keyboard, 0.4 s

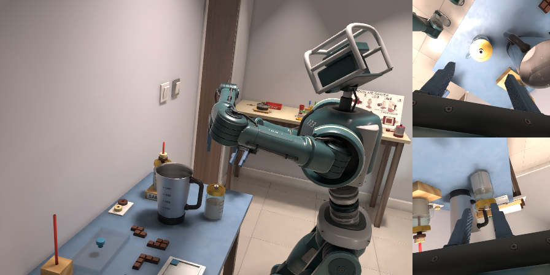R 180 573 1375, -38 63 -68, 86 -2 -50, 32. L 100 458 1222, -1 100 0, -99 -1 -12, 84. Base. Camera 745, 3 33 94, 100 -10 0

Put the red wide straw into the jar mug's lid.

B 6 18 -1.6
